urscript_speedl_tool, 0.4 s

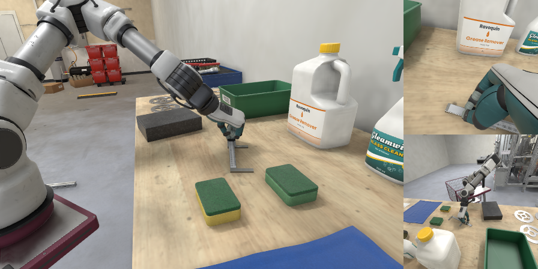R 78 290 641, 6 93 36, 99 0 -15, 0, tips 17 38 123, 17 53 124, 6 45 63, -10 43 56. Camera 1207, -2 40 92, 100 5 0

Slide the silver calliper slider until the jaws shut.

speedl(in_tool([0.059, -0.003, 0.029, 0.00, 0.00, 0.00]), a=5)
rq_move(254)
set_thumb([0.000, 0.000, 0.000])
set_index([0.000, 0.000, 0.000])
set_middle([0.000, 0.000, 0.000])
set_ring([0.000, 0.000, 0.000])
